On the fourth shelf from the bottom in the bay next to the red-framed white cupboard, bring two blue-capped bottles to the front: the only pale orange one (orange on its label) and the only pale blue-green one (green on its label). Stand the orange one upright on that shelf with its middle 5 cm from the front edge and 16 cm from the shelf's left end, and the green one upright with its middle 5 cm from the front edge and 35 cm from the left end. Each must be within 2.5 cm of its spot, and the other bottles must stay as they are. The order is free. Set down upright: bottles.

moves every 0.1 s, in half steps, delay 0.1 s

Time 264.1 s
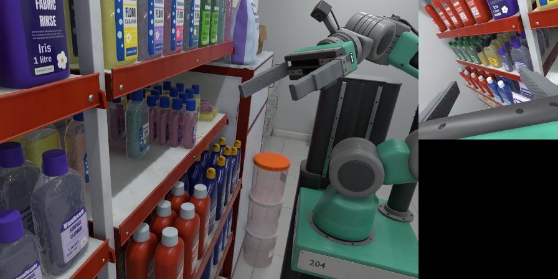C522 R523527372423533446450521584110e653536396

hold
R491504508504500501500
R480512522511502506500
R461524543518506506500
R444536565521512506500
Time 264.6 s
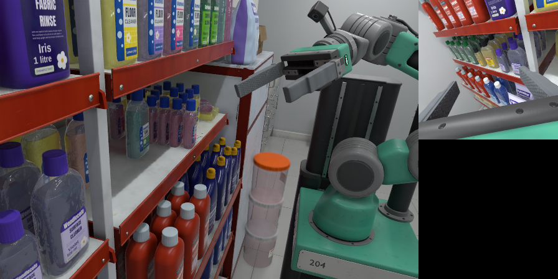C522 R521529375421533448450516585110e652535394

R433544582519518502500
R430548592512524497500
R436552597505530491500
R440556603498534486500
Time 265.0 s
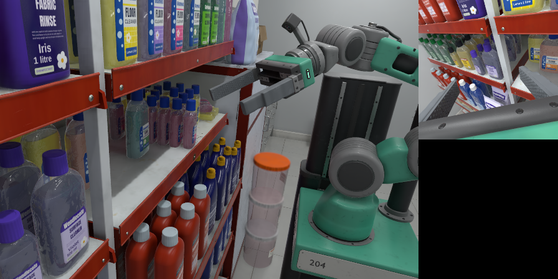C522 R508537390416538461461507592110e648531397

R444558604494536485500
R448556604493536487500
R448556604493536489500
R448554604496536492500
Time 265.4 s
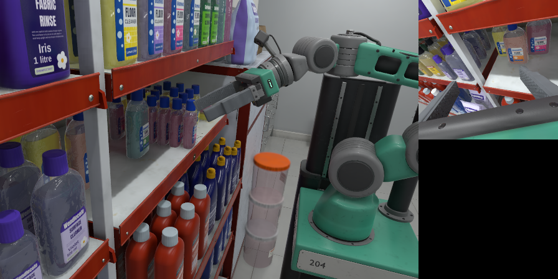C522 R498547408413545477481513597110e643525399

R447554606498534496500
R447552606501532498500
R446552605503530502500
R448552604508528503500
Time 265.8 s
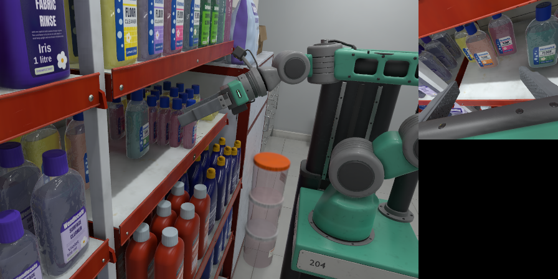C522 R487557428412548495502515599110e634518403

R450552606512528504500
R450552606516526505500
R448550602516524505500
R446546595516520505500
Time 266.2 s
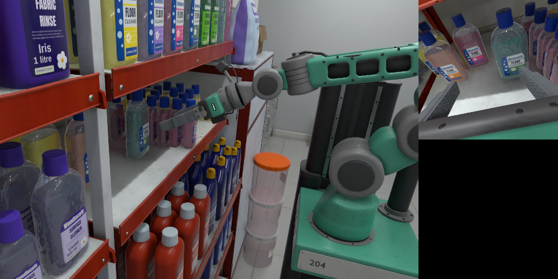C522 R476569451412545516521507597110e621511409

R445536574513516503500
R449526549509510502500
R463514524
R484506510
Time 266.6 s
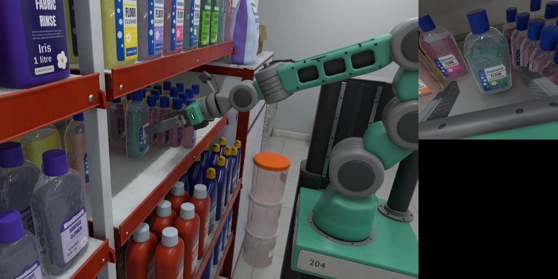C522 R466576464414543526529501596110e605507416

hold
R500496500502500501500
hold
hold
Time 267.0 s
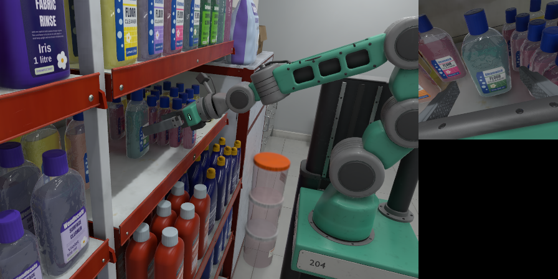C522 R465576465413542527530500595110e602507417

R491504505500498500496
R480510510500496500500
R462514516500492500500
R452514519500492500500
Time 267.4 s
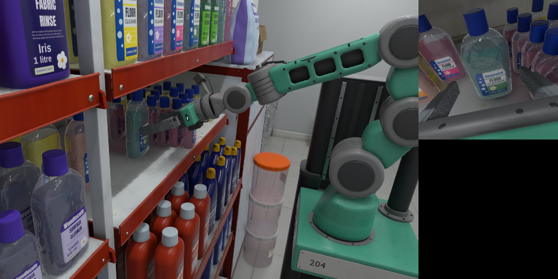C522 R463577466413542526528500596110e599507418

R445508518500494500500
R448504515
R456500511
R467500507
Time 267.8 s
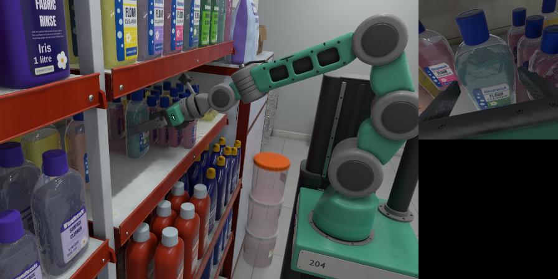C522 R453579469412543522525500597106e589507423

R482500504
hold
hold
R500500500500500500460
R500500500500500500460
